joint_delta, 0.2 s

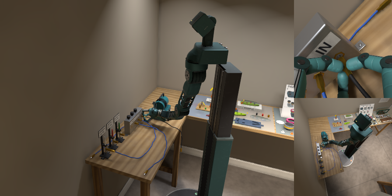R joints 74 18 42 116 -64 36, 384 -439 903, 73 -45 -52, -59 -2 -81, 9, tips 0 -9 136, 13 8 136, -13 7 136. Torso joints 805. Base. Camera 418 1358 1930, -3 -90 -43, -100 3 1

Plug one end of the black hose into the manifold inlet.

R500500500500500500491t500501500i486498492m514498491 B500500500
